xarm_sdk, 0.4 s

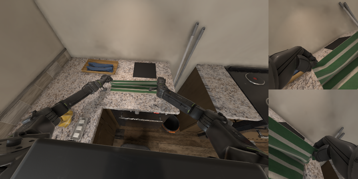R 651 -150 1004, 50 -5 -87, 86 -9 50, 0, tips 9 47 99, 19 41 103, 3 51 106, -10 41 102, -23 43 92. L 626 264 1009, 47 -30 -83, -86 9 -51, 0, tips 14 -45 101, 20 -48 107, 3 -45 105, -10 -39 102, -23 -41 92. Base. Head 6 54. Camera 127 8 1605, 58 6 -81, 10 -100 0
right.set_servo_cartesian([651.4, -150.1, 1003.6, 150.1, -0.1, 83.8])
right.set_gripper_position(0)
right.move_thumb(8.6, 47.4, 98.6)
right.move_index(18.9, 40.8, 103.5)
right.move_middle(3.3, 50.9, 106.3)
right.move_ring(-10.2, 41.3, 101.9)
right.move_little(-23.3, 42.7, 92.2)
left.set_servo_cartesian([626.2, 263.9, 1008.9, -148.5, -12.5, -103.4])
left.set_gripper_position(0)
left.move_thumb(14.3, -45.2, 100.7)
left.move_index(19.7, -48.1, 106.5)
left.move_middle(3.4, -44.7, 105.0)
left.move_ring(-10.4, -39.1, 102.4)
left.move_little(-23.1, -40.7, 91.8)
base.move(0.0, 0.0, 0.0)
head.move(5.7, 54.3)

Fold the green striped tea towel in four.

right.set_servo_cartesian([627.3, -151.9, 977.0, 147.8, 0.0, 83.8])
right.move_thumb(16.6, 66.0, 85.8)
right.move_index(15.8, 27.3, 96.2)
right.move_middle(4.1, 38.0, 100.2)
right.move_little(-23.2, 43.5, 92.2)
left.set_servo_cartesian([601.2, 262.7, 980.5, -147.1, -12.1, -103.8])
left.move_thumb(17.8, -67.5, 84.9)
left.move_index(16.3, -25.3, 95.9)
left.move_middle(3.6, -35.6, 100.7)
left.move_little(-23.0, -40.7, 91.8)
base.move(0.1, 0.0, 0.0)
